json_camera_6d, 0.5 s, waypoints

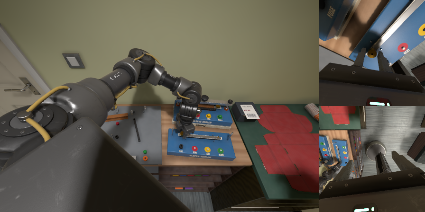R 427 168 167, 0 66 75, 23 73 -64, 110. L 128 149 766, 0 66 75, 36 70 -62, 35. Head 40 49. Camera 1602, 0 -66 -75
{"right": {"position": [0.427, 0.168, 0.167], "rotation": [0.974, -0.170, 0.148, 0.225, 0.732, -0.643], "gripper": 0.110}, "left": {"position": [0.128, 0.149, 0.766], "rotation": [0.935, -0.267, 0.235, 0.356, 0.703, -0.615], "gripper": 0.035}, "head": [0.691, 0.851]}

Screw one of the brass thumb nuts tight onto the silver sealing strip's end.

{"right": {"position": [0.427, 0.168, 0.167], "rotation": [0.974, -0.170, 0.148, 0.225, 0.732, -0.643], "gripper": 0.110}, "left": {"position": [0.127, 0.150, 0.767], "rotation": [0.056, -0.752, 0.656, 0.998, 0.041, -0.038], "gripper": 0.035}, "head": [0.690, 0.851]}
